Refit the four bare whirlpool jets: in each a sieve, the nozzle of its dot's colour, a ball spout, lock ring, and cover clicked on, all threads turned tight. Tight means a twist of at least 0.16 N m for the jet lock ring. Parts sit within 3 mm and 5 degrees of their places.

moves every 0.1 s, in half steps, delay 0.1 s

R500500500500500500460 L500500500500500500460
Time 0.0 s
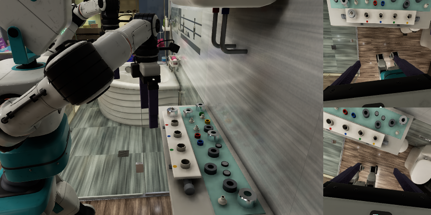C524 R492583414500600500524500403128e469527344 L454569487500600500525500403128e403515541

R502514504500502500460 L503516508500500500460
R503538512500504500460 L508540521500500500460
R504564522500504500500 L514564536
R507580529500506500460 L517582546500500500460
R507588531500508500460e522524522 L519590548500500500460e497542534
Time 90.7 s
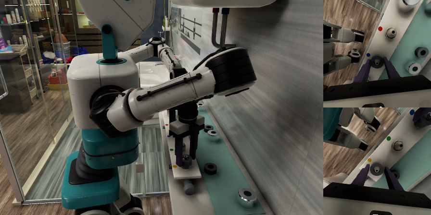C524 R524639431500600500579500561057e537534367 L520639486500600500579500562057e497554556

L502500500500500500500
hold
hold
hold
R500500500500454500500e500502498 L500500500500454500500e500492496
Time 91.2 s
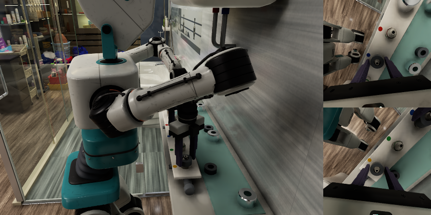C524 R524639431501600500579500561057e537534367 L520639486500600500579500562057e497554556

R500500500500408500500 L500500500500408500500
R500500498500392500500 L500500500500392500500
R500500500500392500500e505512492 L500500500500392500500e500490496
R498500500500390500500 L500500500500392500500
R500500500500390500500 L500500500500392500500
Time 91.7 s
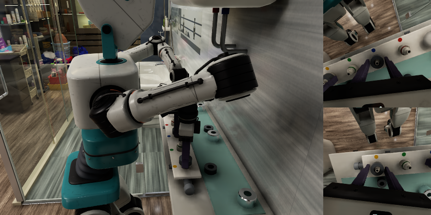C524 R524639431500600500506500600057e537537365 L520639486500600500506500600057e497552555

R500502500500390500500e502510496 L500500500500390500500e500490496
R500500500500390500500 L500500500500390500500
R500500500500390500500 L500498500500392500500
R500500500500392500500e502510496 L500500500500392500500e500490496
R500500500500392500500 L500500500500390500500
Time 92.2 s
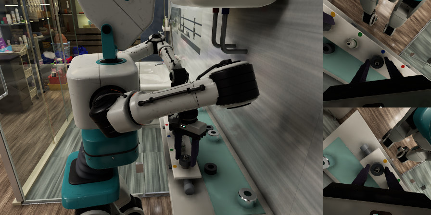C524 R524639431500600500417500556057e538540364 L520639486500600500418500557057e497550554

R500500500500390500500 L500500500500390500500
R500500500500390500500e502508496 L500500500500392500500e500488496
R500500500500390500500 L500500500500392500500
R500500500500390500500e502506496 L500500500500392500500
R500500500500390500500 L500500500500392502500
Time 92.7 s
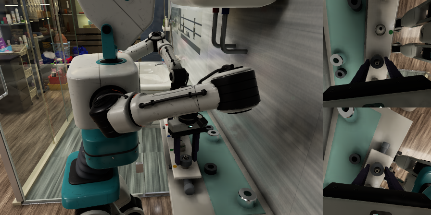C524 R524639431500600500409500458057e539542363 L520639486500600500409501459057e497547553

R500500500500392500500e500506496 L500500500500390500500e500486496
R500500500500392500500 L500500500500390500500
R500500500500390500500 L498500500500392500500e499486494
R500500500500390500500e502508498 L500500500500392500500
R500500500500390500500 L500500500500392500500
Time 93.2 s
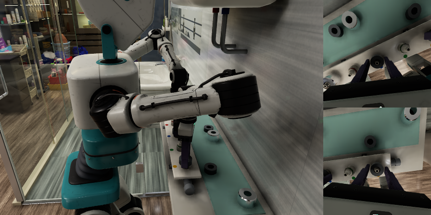C524 R524639431500600500489500401057e540545363 L520639486500600500487500401057e497544552

R500500500500390500500e500502498 L500500500500390500500
R500500500500390500500 L500500500500390500500
R500500500500392500500 L500500500500392500500e499486494
R500500500500392500500 L500500500500392500500
R500500500500394500500e502504500 L500500500500396500500e497482492
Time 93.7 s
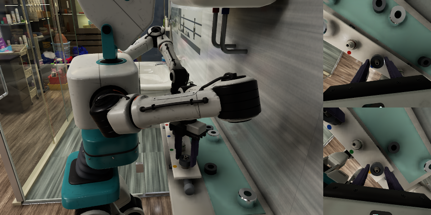C524 R524639431500600500580500440057e540547362 L520639486500600500578501438057e496541550

R500500500500416500500 L500500500498418500500
R500500500500444498500 L500500500500444500500
R500500500500472498500 L500500500500470500500
hold
hold
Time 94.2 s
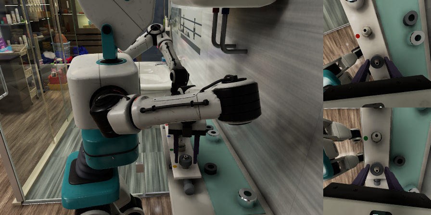C524 R524639431500600500600500491057e540548362 L520639486500600500599500489057e496538549

R500500500500500500484 L500500500500502500484
hold
L500500500500500500500
hold
hold
hold
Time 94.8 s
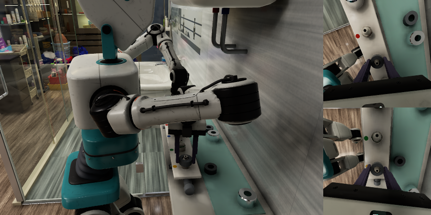C524 R524639431500600500600500492048e540548361 L520639486500600500599500489048e496538549

hold
R502500500500500500490
L500500500500500500490
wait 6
R502500500500546500500 L500500500500546500500
R502500500500592500500e500492504 L500500500500592500500e501510506
R502500500500608500500 L500500500500608500500
R502500500500610500500e498488502 L500500500500608500500
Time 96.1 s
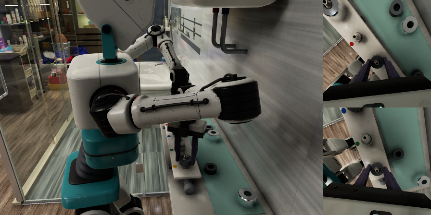C524 R524639431500600500587500451048e540547362 L520639486500600500585500448048e496539550

R502500500500612500500 L500500500500608500500
R502500500500612500500 L500500500500610500500e502512504
R502500500500610500500 L500500500500610500500
R502500500500610500500e498492500 L498500500500608500500e502510504
R502500500502612500500 L498500500500608500500
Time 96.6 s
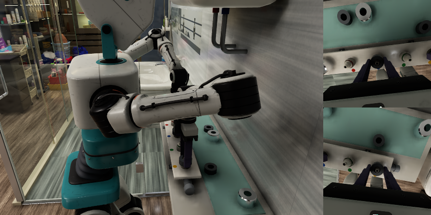C524 R524639431500600499503499400048e540545363 L520639486500600500500500400048e497543552

R502500498502612500500e496492500 L498500500500610500500e500510504
R502500498500612500500 L500500500500610500500
R502500498500610500500 L500500500500608500500
R502500498500610500500e496490500 L500500500500608500500e500508504
R502500498500612500500 L500500500500610500500
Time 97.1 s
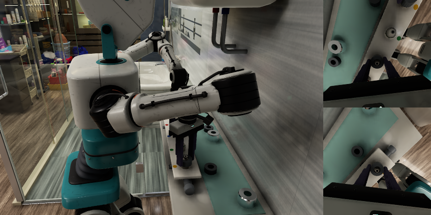C524 R524639431500600500422500438048e540544363 L520639486500600500420500440048e497547553

R502500498500612500500 L500500500500610500500
R502500498500610500500e498490502 L500500500500608500500e500506502
R502500498500610500500 L500500500500608500500
R500500498500612500500 L500500500500610500500
R500500498500612500500e496488504 L500500500500610500500e500508502
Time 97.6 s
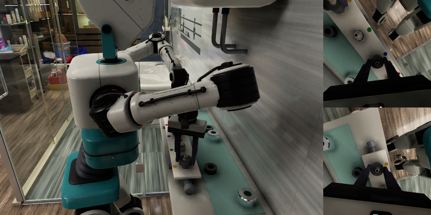C524 R524639431500600500410500544048e539541364 L520639486500600500411500546048e497549554

R500500498500610500500 L500500500500610500500
R500500498500610500500 L500500500500608500500
R500500498500610500500e495488506 L500500500500608500500e500504500
R500500498500610500500 L500500500500610500500
R500500500500610500500 L500500500500610500500
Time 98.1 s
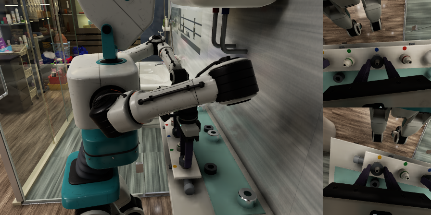C524 R524639431500600500482500598048e538539365 L520639486500600500483500599048e497551555

R500500500500610500500e495486506 L500500500500608500500e502506500
R500500500500604500500 L500500500500604500500
R500500500500582500500 L500500500500584500500
R500500500500556500510 L500500500500558500510
R500500500500530500509 L500500500500530500509
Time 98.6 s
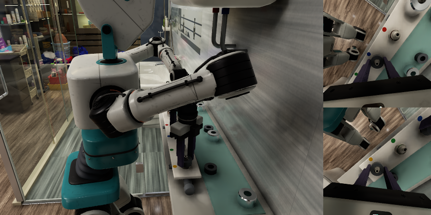C524 R524639431500600500573500569048e537536367 L520640486500600500574500568048e497553555

hold
hold
hold
hold
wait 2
R500500500500454500500e500500498 L500500500500454500500e500490496
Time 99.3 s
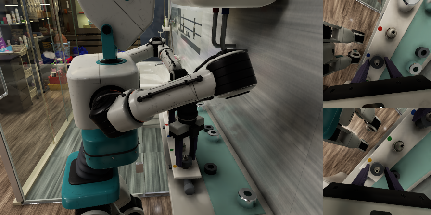C524 R524639431500600500578500562057e537535367 L520640486500600500579500561057e497554555

R500500500500408500500 L500500500500408500500
R500500500500392500500 L500498500500392500500
R500500500500392500500e503510494 L500500500500392500500e500492496
R502500500500390500500 L500500500500392500500
R500500500500390500500 L498500500500390500500
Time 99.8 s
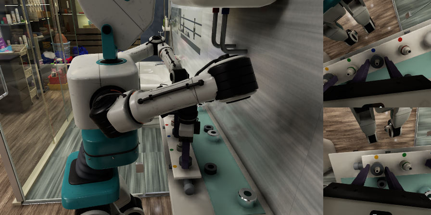C524 R524639431500600500505500600057e538538366 L520639486500600500507500600057e497552555

R500500500500392500500e503510494 L500500500500390500500e502490498
R500500500502392500500 L500500500500392500500
R500500500500390500500e503508494 L500500500500392500500
R500500500500390500500 L500500500500390500500
R500500500500390500500e502506498 L500500500500390500500e501488494
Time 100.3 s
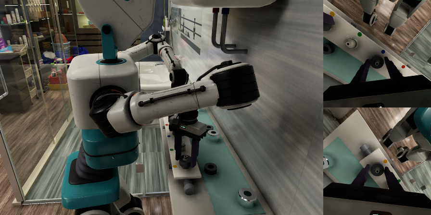C524 R524639431500600500417500556057e539541364 L520639486501600500418501557057e497550555

R500500500500390500500 L500500500500392502500
R500500500500390500500 L500500500500392502500
R500500500500392500500e500508496 L500500500500390500500e503490494
R500500500500392500500 L500500500502390500500
R500500500500390500500e502506498 L500500500500392500500
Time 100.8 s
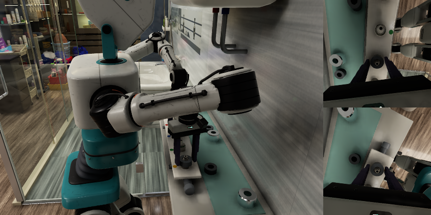C524 R524639431500600500409500458057e539543363 L520639486500600500409500459057e497548554

R500500500500390500500 L500500500500392500500
R500500500500390500500e500506496 L500500500500392500500e501486494
R500500500500392500500 L500500500500390500500
R500500500500392500500e500502498 L500500500500390500500
R500500500500390500500 L500500500500392500500e498484496
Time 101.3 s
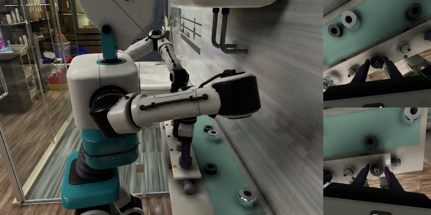C524 R524639431500600500489500401057e540545363 L520640486500600500488500401057e497545552

R500500500500390500500 L500500500500392500500
R500500500500390500500 L498500500500390500500
R500502500500392500500 L500500500500390500500e498486496
R500500500500392500500 L500500500500392500500
R500500500500394500500e500500500 L500500500500396500500
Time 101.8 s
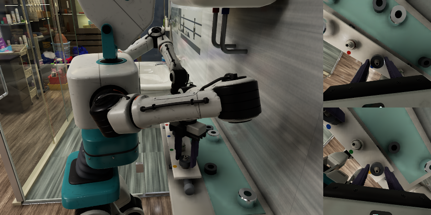C524 R524640431500600500580500440057e540547362 L520639486500600500579500438057e497541551

R500500500500416500500 L500500500498418500500
R500500500500444498500 L500500500500444500500
R500500500500472498500 L500500500500470500500e501490494
hold
hold
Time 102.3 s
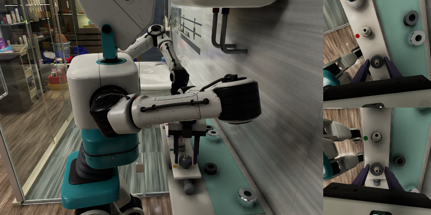C524 R524639431501600500600499492057e540547362 L520639486500600500599500490057e496539549

R500500500500500502484 L500500500500502500484
R500500500
R500500500500500500500
hold
hold
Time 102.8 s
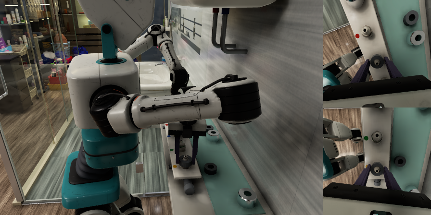C524 R524640431500600500600500492048e540548362 L520639486500600500599500489051e496539549

hold
hold
R502500500500500498490
L500500500500500500490
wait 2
R502500500500542500500 L500500500500542500500
R502500500500584500500 L500500500500584500500
R502500500500600500500e498492504 L500500500500600500500
R502500500500600500500 L500500500500602500500
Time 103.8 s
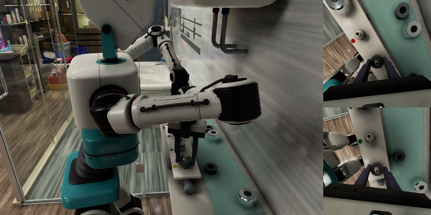C524 R524640431500600500593500463048e540548362 L520639486500600500591500459048e497541550

R502500500500600500500 L500500500500602500500e500508504
R502500500500602500500 L500500500500600500500
R502500500500602500500e498488504 L500500500500602500500
R502500500500602500500 L500500500500602500500
R502500500500602500500 L500500500500602500500e502510502
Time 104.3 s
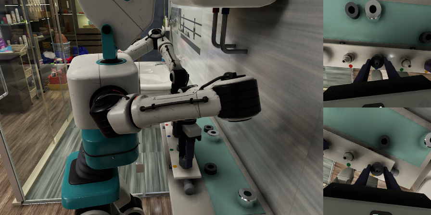C524 R524640431500600500525500403048e540546362 L520640486500600500520500402048e497544552

R502500498500602500500 L500500500500602500500
R502500498500600500500 L500500500500602500500e500506504
R502500498500600502500 L500500500500600500500
R502500498500602502500e498492504 L500500500500600500500
R502500498498602500500 L500500500500602500500
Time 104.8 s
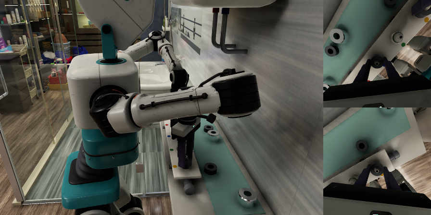C524 R524640431500600500437500423048e540545363 L520640486500600500431500427048e497547553

R502500498498602502500 L500500500500602500500
R502500498500602502500e498492504 L500500500500602500500e498504500
R502500498500602502500 L500500500500602500500
R502500498500602502500 L500500500500598500500
R500500498500602502500e498492504 L500500500500586500500
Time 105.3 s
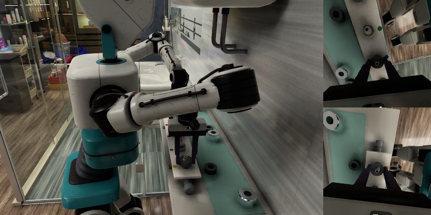C524 R524640431500600500400500506048e539542364 L520640486500600500401500514048e497549554

R500500498500598502500 L498500500500572500500
R500500498500586502500 L498500500500556500500
R500500498500572502500 L498500496500546500500e500498500
R500500498500556502500 L498500498500534500500
R502500500500548500490 L500500500500526500500
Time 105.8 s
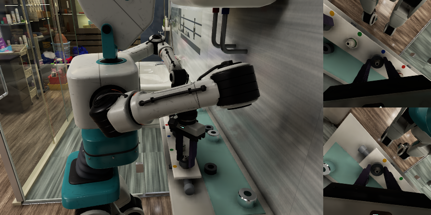C524 R524640431500600500436500577049e539541365 L520640486500600500426500568048e497550554

R502500500500536500490e498492502
R500500498500526500490
hold
R502500500500508500500
hold
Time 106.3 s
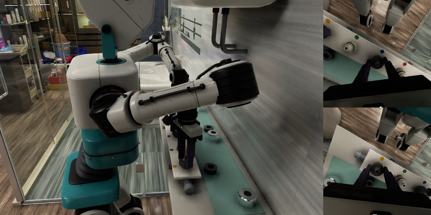C524 R524640431500600500458500591048e539540365 L520640486500600500433500574048e497550554

hold
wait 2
R502500500500504500515 L502500502502506500515
hold
L502500502500504500500
hold
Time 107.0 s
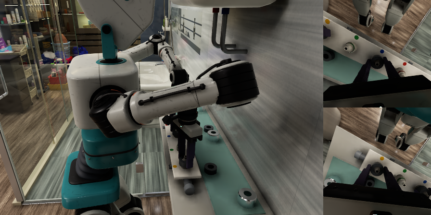C524 R524640431500600500459500591060e539540365 L520640486500600500434500575048e497550554

hold
R498500500500500500500
hold
R500500500
hold
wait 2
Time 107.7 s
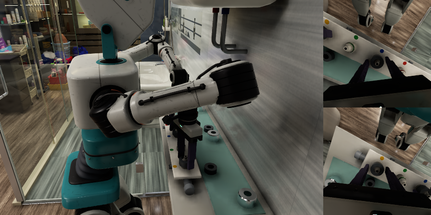C524 R524640431500600500460500592063e539540365 L520640486500600500435500576063e497551554

R500500500500458500500 L500500500500454500500
R500500500500416500500 L500500500500408500500e500492496
R500500500500400500500 L500500500500390500500
R500500500500400500500e502508496 L500500500500390500500
R500500500500400500500 L500500500500390500500
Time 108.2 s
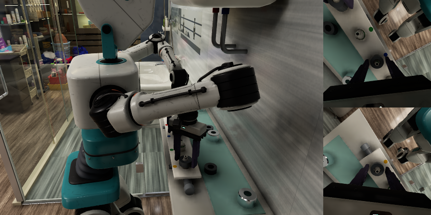C524 R524640431500600500421500561063e539541364 L520640486500600500405500531063e497549554

R500500500500400500500e500504498 L500500500502390500500e503486492
R500500500500398500500 L500500500502390500500
R500500500500398500500 L500500500500388500500
R500500500500400500500e500504496 L500500500498388500500e498490496
R500500500500400500500 L500500500500394500500
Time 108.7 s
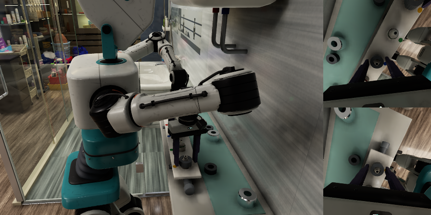C524 R524640431500600500407500462063e540544363 L520640486500600500433500426063e497547553

R498500500500400500500 L500500500500418500500
R500500500500404500500e502504498 L502496500500444500500
R500500500500422500500 L504472502500470500500
R502496500500444500500 L511450509500488500500
R504474500500470500500 L539460528500488500500
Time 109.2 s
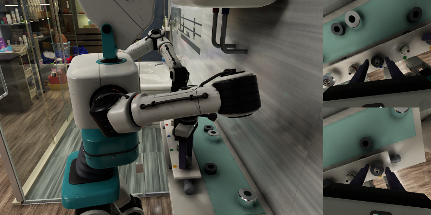C524 R524640431500600500465500406063e540545363 L521636487500600500483500401063e496544552

R514452503500488500500 L570486547500480500500e486502515
R545464511500486500500 L582508559500478502500e495512510
R577492516500478500500 L582520559500478500500e503520506
R589524519500476500500 L582528559500476500500e510524501
R585544519500476500500 L582530559500476498500
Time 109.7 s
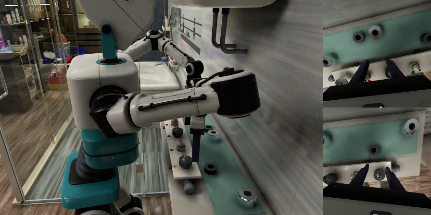C524 R536634433500600500484500401063e539544361 L539635500499600500502500400063e494545556

R569548515500480500500 L582530559500478498500
R551538509500484498500 L581526556502478498500
R528522505 L568522547502480498500
L553516536500486498500
L528510519500492498500
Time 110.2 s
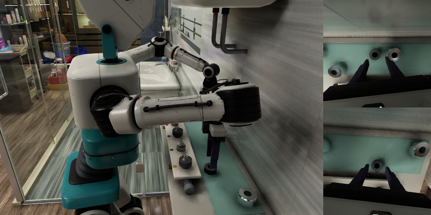C524 R550643436499600500498500400063e543551366 L560642515499600500522500402063e499553553

L509504507
R500500500
hold
hold
hold
R500504500e500494504 L500502500e502494496
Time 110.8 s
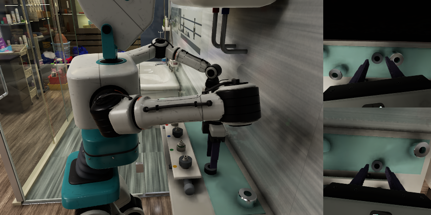C524 R549643436500600500498500400063e542551366 L562643516500600500524500403063e500555553

R500520500 L500518500
R500534500 L500536500
R500540500 L500542500
R500536500 L500536500
R500524500 L500524500
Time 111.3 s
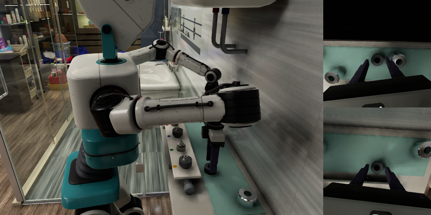C524 R550649436500600500498500400063e543553367 L562649516500600500524500403063e501557552

R500514500 L500514500
R500506500 L500508500
hold
hold
R500500500500500500478 L500498500500500500478
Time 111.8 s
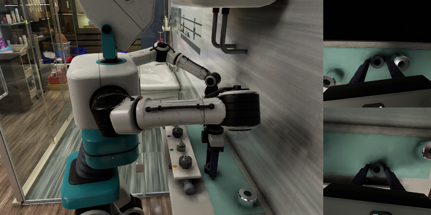C524 R549653436500600500498500400063e544555368 L562653516500600500524500403063e501560552

hold
hold
L500500500
hold
hold
hold
L500500500500500500490
R500500500500500500490
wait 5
R496474504 L482476498
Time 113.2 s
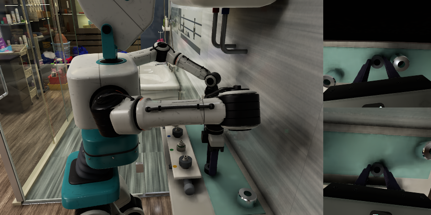C524 R549653436500600500498500400048e544555368 L562653516500600500524500403048e501560552

R489448507 L462450498e473462523
R476430518 L440434498e461450532
R463426528 L422434496
R452430539 L414434495
R441442546e498460544 L410436495
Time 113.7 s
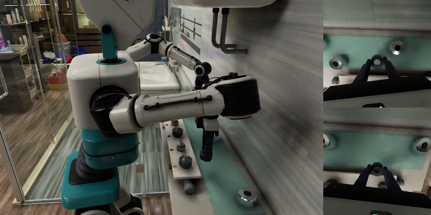C524 R545639440500600500498500400048e543548369 L550640516501600500524500403048e493550559

R436452552e497462554 L410440493
R432460553e496468558 L408446495
R430478555e497478564 L404466494
R434496554 L410492495
R458524534 L444528498
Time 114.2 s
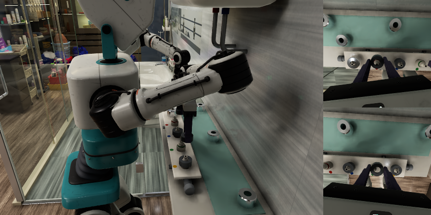C524 R527627454500600500498500400048e542539384 L525626514501600500524500403048e475543569

R485542513 L480550498e504514504
R500532500 L496540498
hold
L500500500
R500500500
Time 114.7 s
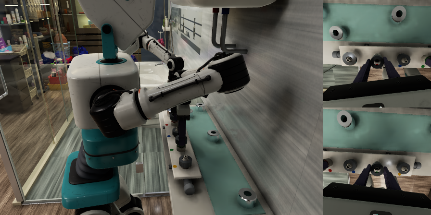C524 R522633458500600500498500400048e543541390 L518633514500600500524500403048e474545571

hold
hold
hold
R500510500 L500508500
R502518498 L502518498
R502518500 L502518498
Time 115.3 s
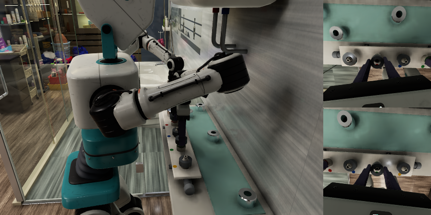C524 R522634458500600500498500400048e543542391 L518634514500600500524500403048e474546571

R500512500 L500514500
R500510500 L500510502
R500508500 L500508500
hold
L500502500
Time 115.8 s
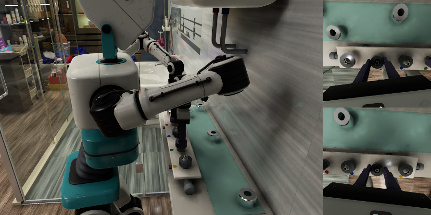C524 R522637458500600500498500400048e543544391 L518637514500600500524500403048e475547571

hold
hold
R500504498500542500500 L500502500500542500500
R500504498500584500500e495486506 L500502500500586500500e500504498
R500504500500598500500 L500502500500602500500
R500504500500600502500 L500502500500602500500
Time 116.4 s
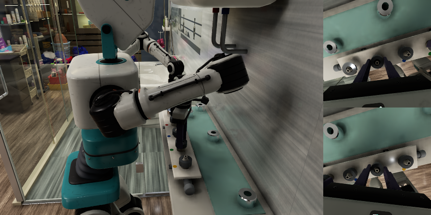C524 R522638458500600500468500405048e543542392 L518637514500600500494500400048e475548571

R500504500500602502500e493482505 L500502500500602500500e500504500
R500504500500602500500 L500502500500602500500
R502504500500602500500 L500502500500602500500
R502504500500602500500 L502502500500602500500e500504502
R502504500500602500500 L502502500500602500500
